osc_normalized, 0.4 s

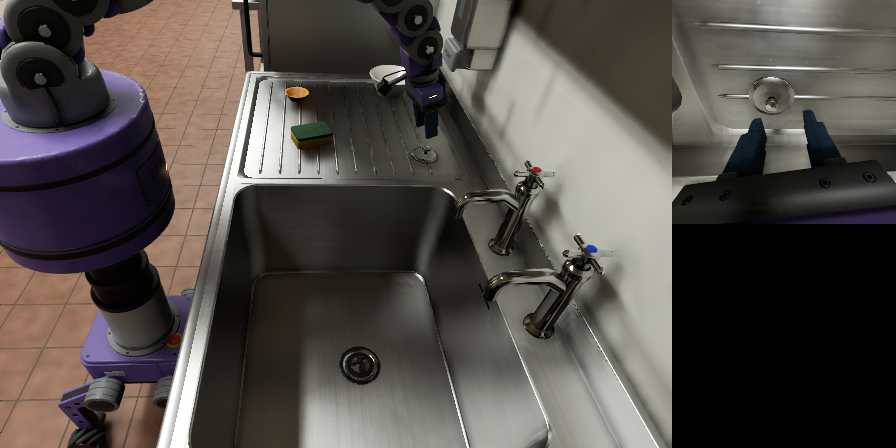R 757 169 970, 27 6 -96, -22 97 0, 44. Base. Camera 460 -706 1472, 8 73 -68, 100 -6 5

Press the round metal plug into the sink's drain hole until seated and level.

[0.016, -0.093, -0.144, -0.002, 0.003, -0.037, 0.05, 0.000, 0.000, 0.000]
